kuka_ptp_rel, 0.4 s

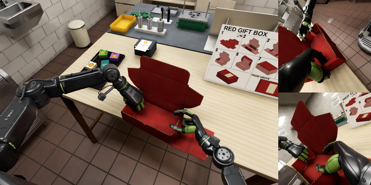R joints 30 50 -45 94 133 -24 -7, 515 -119 921, -3 96 -29, 99 7 13, 48, tips 24 17 125, 23 80 125, 9 81 125, -10 41 65, -22 39 58. L joints 76 33 -82 80 98 -64 -56, 529 92 886, 14 10 -98, 8 99 12, 30, tips 15 -21 124, 22 -67 124, 6 -65 122, -11 -50 65, -21 -41 52. Torso joints 406. Base. Camera 143 -158 1549, 56 31 -77, 42 -91 -5

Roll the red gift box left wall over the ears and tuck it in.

R: PTP_REL {A1 0.04, A2 0.04, A3 -0.04, A4 0.06, A5 -0.03, A6 0.04, A7 0.08}
R: GRIP(50.8)
L: PTP_REL {A1 1.19, A2 -1.70, A3 -2.74, A4 -1.07, A5 -1.44, A6 -0.45, A7 2.07}
L: GRIP(29.5)
L: SET_middle({middle_x 0.0, middle_y -0.2, middle_z 1.0})
